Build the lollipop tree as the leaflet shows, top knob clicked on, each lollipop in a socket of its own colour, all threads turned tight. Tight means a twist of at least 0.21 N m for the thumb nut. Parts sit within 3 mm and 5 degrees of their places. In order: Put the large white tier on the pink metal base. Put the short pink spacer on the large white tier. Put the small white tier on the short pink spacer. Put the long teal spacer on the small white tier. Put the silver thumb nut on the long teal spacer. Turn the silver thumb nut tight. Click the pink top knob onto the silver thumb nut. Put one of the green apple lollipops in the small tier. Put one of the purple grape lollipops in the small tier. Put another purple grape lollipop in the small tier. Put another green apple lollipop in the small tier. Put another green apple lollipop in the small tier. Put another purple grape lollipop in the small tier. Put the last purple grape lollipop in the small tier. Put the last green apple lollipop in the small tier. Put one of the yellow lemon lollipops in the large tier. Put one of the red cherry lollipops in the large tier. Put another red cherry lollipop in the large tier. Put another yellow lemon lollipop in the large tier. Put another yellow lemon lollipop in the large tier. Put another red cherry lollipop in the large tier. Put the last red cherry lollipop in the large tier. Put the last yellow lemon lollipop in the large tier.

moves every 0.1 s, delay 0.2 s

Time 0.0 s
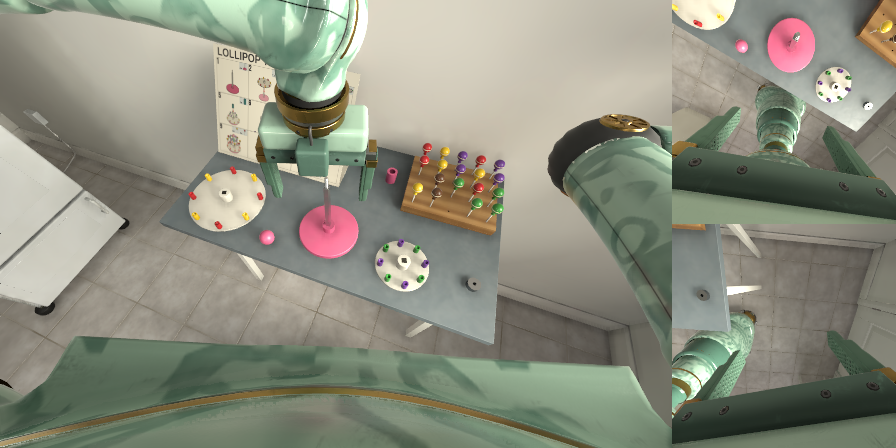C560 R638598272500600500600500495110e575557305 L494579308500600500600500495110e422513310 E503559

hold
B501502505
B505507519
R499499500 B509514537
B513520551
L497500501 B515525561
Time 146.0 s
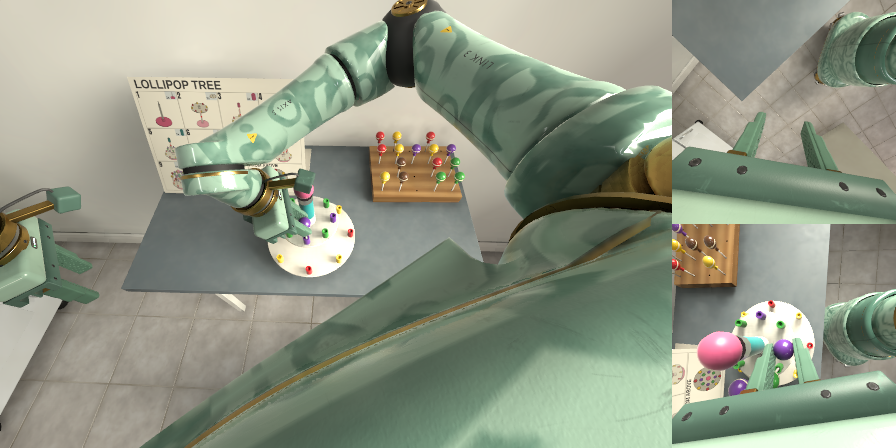C560 R484612314539591516528505404024e523544340 L401605284501600501557500418048e373530219 E467560

R501500499499500500510
R501500499499500500508
hold
hold
R500499500
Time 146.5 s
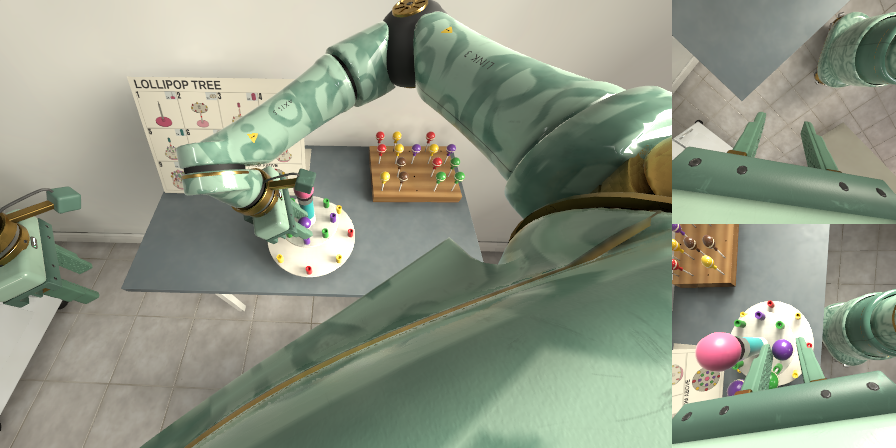C560 R484612314539591515528504404032e523545340 L401605284501600501557500418048e373530219 E467560

R498496500
R497492499
R500484496
R508478494498499501500e510491504
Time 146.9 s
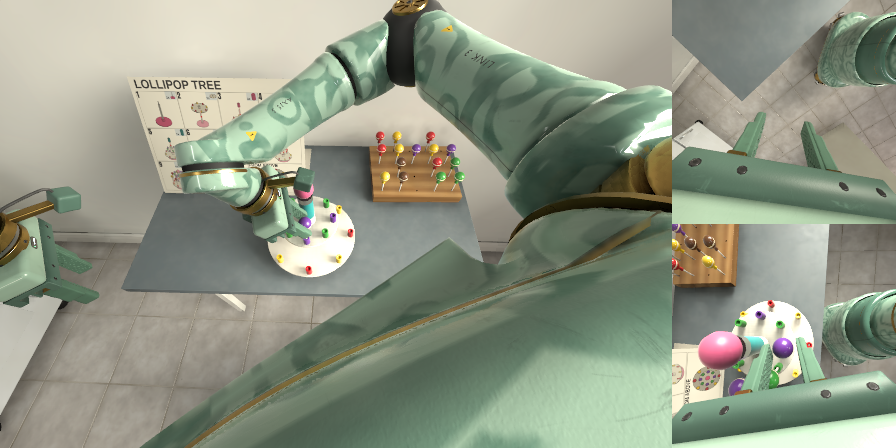C560 R483611314539591515528504404032e523544340 L401605284501600501557500418048e373530219 E467560

R528485495495497503500e532497510
R548497497493496503500e553503513
R559503499492496503500e565505511
R560502501492496503500e570502505
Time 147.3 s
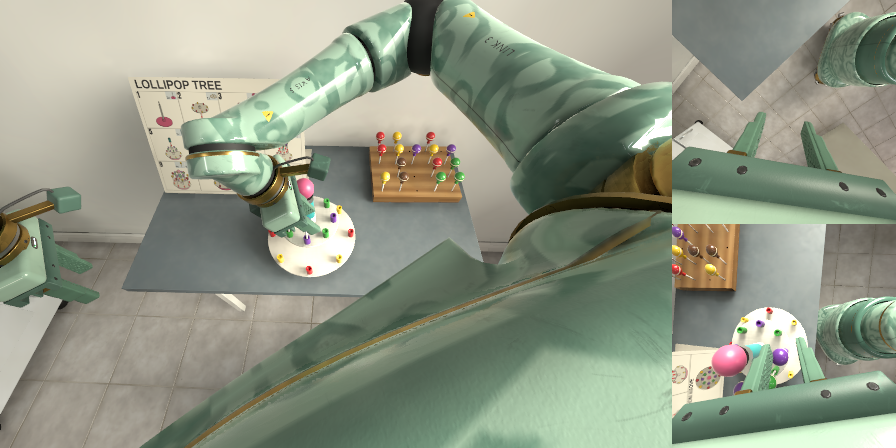C560 R494605312535593512532500405032e535542344 L401605284501600501557500418048e374530219 E467560

R558503509491495503500
R553502520490494503500
R545502533489494502500
R537501542490495502500
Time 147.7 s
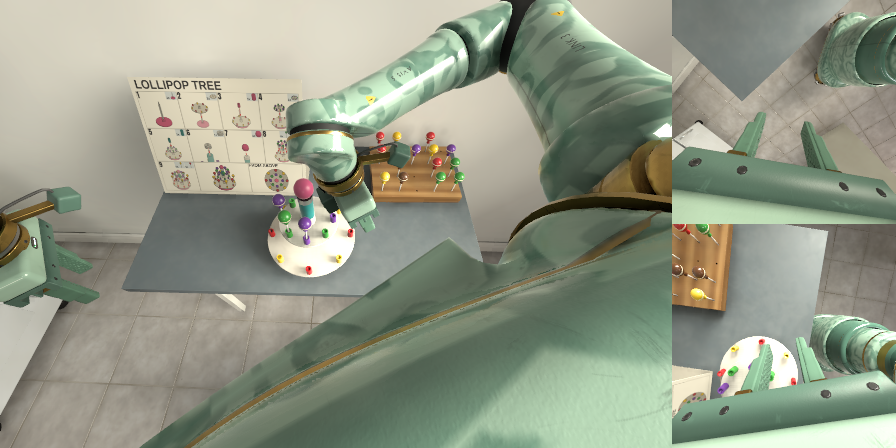C560 R517607317530595502539490408032e567541344 L401605284501600501557500418048e373530219 E467560

R531500548490495502500
R528500550490494502500
R529502549491494501500
R531506548491493501500
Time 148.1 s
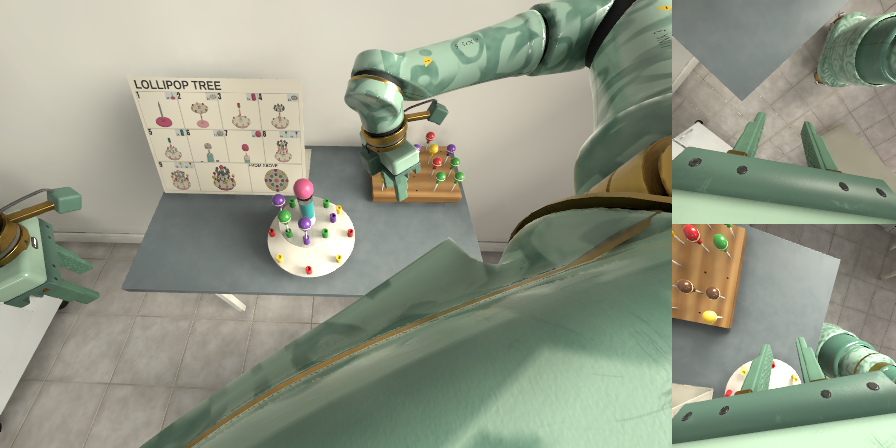C560 R531607336527596490547478414032e586537336 L401605284501600501557500418048e373530219 E467560

R533513544491493501500
R536521539491493501500
R538529534492494500500
R539533529492494500500
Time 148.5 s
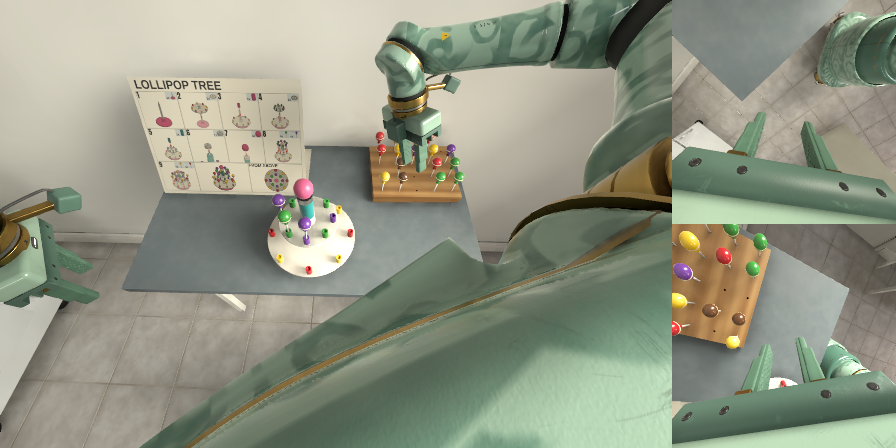C560 R544612355527594480556468423032e591538334 L401605284501600501557500418048e373530219 E467560

R538535525492493500500
R537534523493493499500
R529526518495495499500
R520518513497497499500
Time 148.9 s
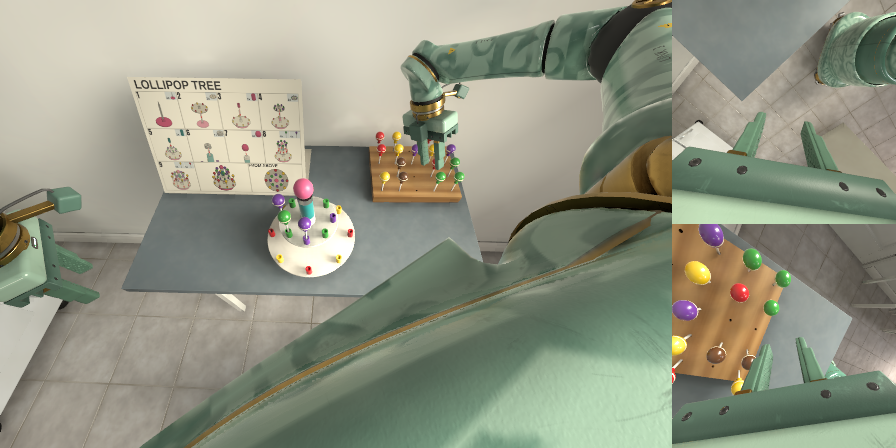C560 R560627367529591471562459433032e587543336 L401605284501600501557500418048e373530219 E467560

R510509507499498500500
hold
R500500500
hold
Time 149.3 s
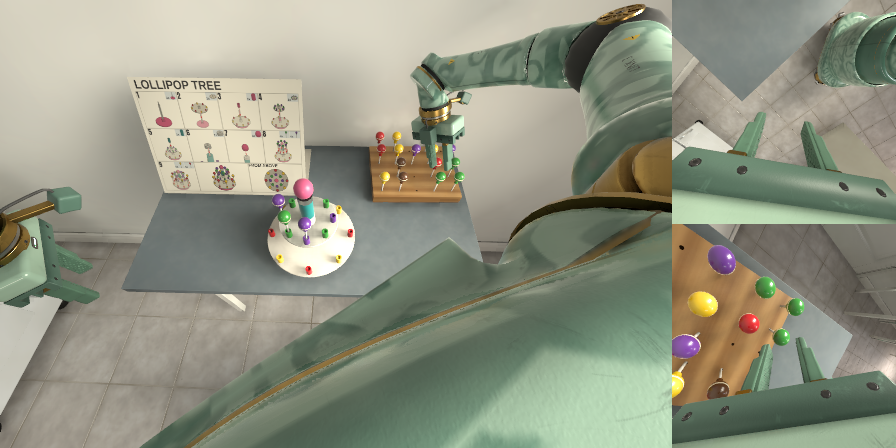C560 R565632370530590469564457437032e585545336 L401605284501600501557500418048e373530219 E467560

R500501499500500500506
R501504498
R503508497
R505514495
